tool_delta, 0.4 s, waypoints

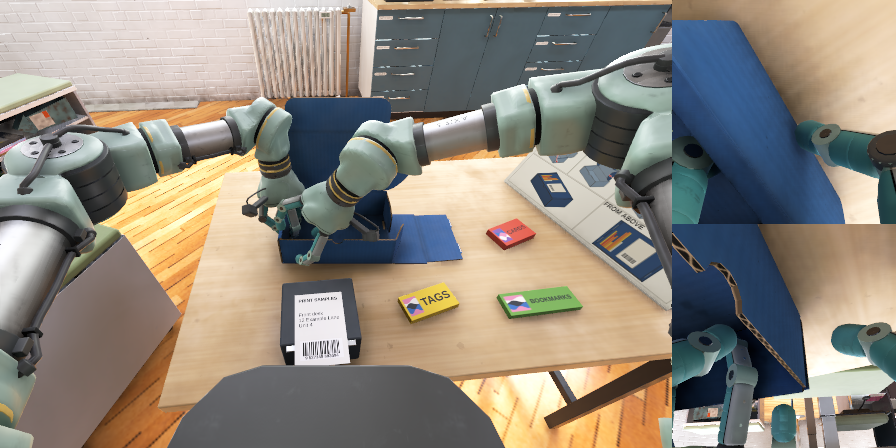R -68 426 396, -51 85 14, -68 -31 -66, 68, tips 0 -42 146, 36 21 146, -36 21 147. L -103 480 468, 7 99 -9, -100 7 -1, 7, tips 0 16 144, 7 -6 143, -7 -6 142. Base. Head 0 44. Camera 1281, 0 70 71, 100 0 0

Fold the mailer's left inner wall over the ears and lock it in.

R509492513500500500501t500500500i500500500m500500500 L500499502500500500493t500497499i499502499m501502500 B500500500 E499500
